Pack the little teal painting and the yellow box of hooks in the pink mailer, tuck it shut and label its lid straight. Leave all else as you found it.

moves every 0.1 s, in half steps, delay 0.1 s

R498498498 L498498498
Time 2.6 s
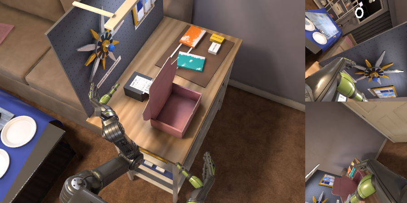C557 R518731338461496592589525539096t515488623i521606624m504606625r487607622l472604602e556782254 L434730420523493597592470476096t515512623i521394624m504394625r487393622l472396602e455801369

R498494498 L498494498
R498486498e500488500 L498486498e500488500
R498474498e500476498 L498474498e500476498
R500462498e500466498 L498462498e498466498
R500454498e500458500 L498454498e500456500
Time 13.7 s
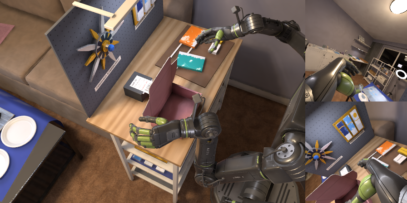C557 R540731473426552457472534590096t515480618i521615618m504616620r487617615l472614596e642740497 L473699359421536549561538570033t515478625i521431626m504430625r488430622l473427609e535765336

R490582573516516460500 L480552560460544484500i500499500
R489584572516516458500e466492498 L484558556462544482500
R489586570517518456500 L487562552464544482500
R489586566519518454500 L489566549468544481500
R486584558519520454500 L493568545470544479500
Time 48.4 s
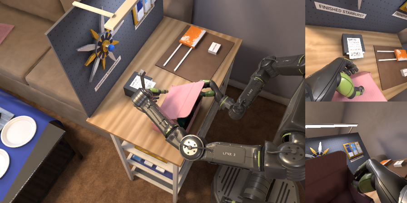C557 R531775447404519519508452588001t516537625i521556627m504550624r488550621l472549609e626771471 L491775439575551541565436460046t515484625i521422625m504423625r487422621l473420609e521735351

L502528484500490500500
L502536480500488500500
L504534483500488498500
L508526485500492498500
L513516489500496500500
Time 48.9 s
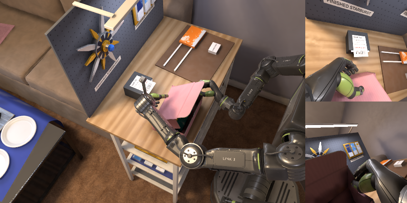C557 R531775447404519519508452588001t516537625i521556627m504550624r488550621l472549609e626771471 L491783435572550548568435467046t515484625i521422625m504423625r487422621l473420609e522741344

L509506493
hold
hold
hold
R502496500t498503499i500495499
R502494502t499500500i500501500e510506495
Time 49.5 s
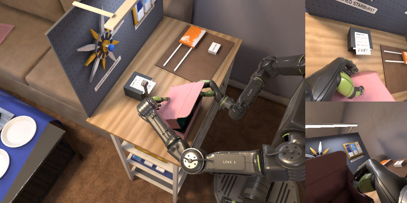C557 R531775447404519519508452588001t516537625i521557627m504550624r488550621l472549609e626771471 L492784434571551549569435467046t515484625i521422625m504423625r487422621l473420609e522742342

Rt500498500i500502500m500502500r500502500l500502500e514510495
R508492501t500496500i500505500m500505500r500505500l500505500
R525486489t499490500i500511499m500513501r500514501l500511500
R546480477502500500500t499486499i500513499m500516501r500511500l500519500
R563478467508500497500t499493500i500507499r500509500e541520490
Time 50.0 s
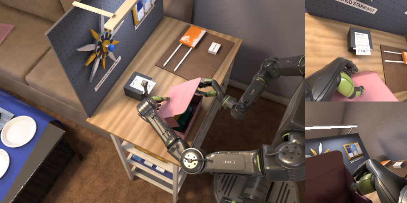C557 R536772445404520519508452587023t516527625i521567626m504562625r488562622l472561610e630773470 L492784434571551549569435467046t516484625i521422625m504423625r487422621l473420609e522742342

R568474463517500492500i500501499r500507500l500510500e547520489
R565470465535498486500t500502500e533504505 Lt499500500
R551468466552496478500e514490521
R528456457560496476500e490488515
R506438441562496475500e462490500
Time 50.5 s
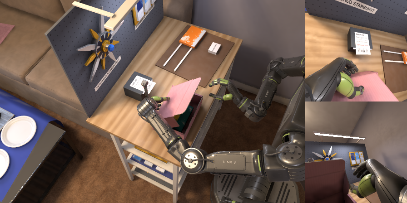C557 R551764435407526526496424564028t515525624i521568625m504568625r488569622l472571610e636774471 L492784434571551549569435467046t516484625i521422625m504423625r487422621l473420609e522742342

R488428427562496473500e438492486 Lt498500500
R474424422560496474500e421490476
R452426427550496479500e410484467 Lt498500499
R433432437541496484500e408478464
R435448453529498489500e422476468
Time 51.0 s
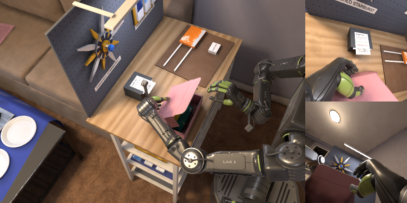C557 R541745416412530537476405520028t515525624i521568625m504568625r488569622l472571610e615771464 L492784434571551549569435467046t515484624i521422625m504423625r487422621l473420609e522742342

R448464469517498492500
R472480487 Lt498500500
R494492497502500500500
hold
Lt499500501
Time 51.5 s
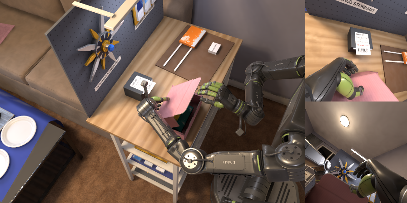C557 R534740412413530540473405513028t515525624i521568625m504568625r488569622l472571610e607768460 L492784434571551549569435467046t515483624i521422625m504423625r487422621l473420609e522742342

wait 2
R504500502
hold
R504498502
hold
Lt499501500
hold
R494502503500502496500t500504500i500499500m500499500r500496500l500496500
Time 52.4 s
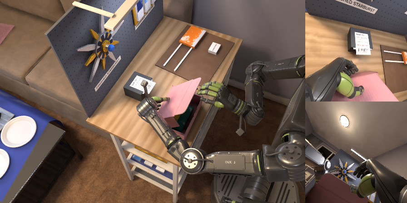C557 R534740412413530540473405513028t515525624i521568625m504568625r488569622l472571610e608768460 L492784434571551549568435467046t515483625i521422625m504423625r487422621l473420609e522742342

R481508506495506490500t501514497i500494499m500496499
R473516507495506488500t500505499i500498500m500498500 Lt499501499
R473522509495504490500t501513496i500493498m500496499
R475526513498504496500t499499500i500499500m500499500
R477526512t500507498i500496499m500498499e501496506
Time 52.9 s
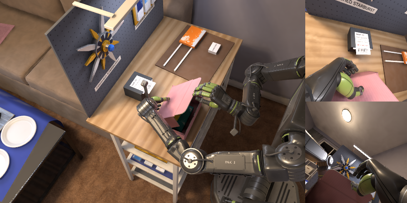C557 R528745414417538542466407517010t516538622i521562624m504564625r488565622l472567610e607769458 L492784434571551549568435467046t515484624i521422625m504423625r487422621l473420609e522742342

R485520510500500500500t499491503i500502502m500501501
R494508505i500502501
Lt500500501
hold
hold
